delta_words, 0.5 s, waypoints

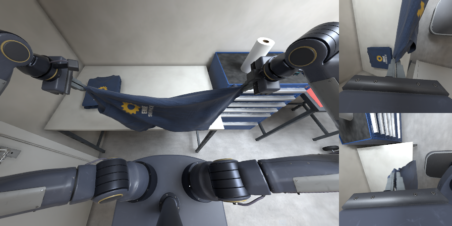R 306 330 335, 0 92 40, 0 40 -92, 5. L -356 330 336, 0 92 40, 0 40 -92, 3. Base. Head 0 57. Camera 1587, 0 84 54, 100 0 0

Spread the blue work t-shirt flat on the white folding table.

R down 69 away 1 tipnear 8 close 5 L down 68 away 1 tipnear 8 open 2 B500500500
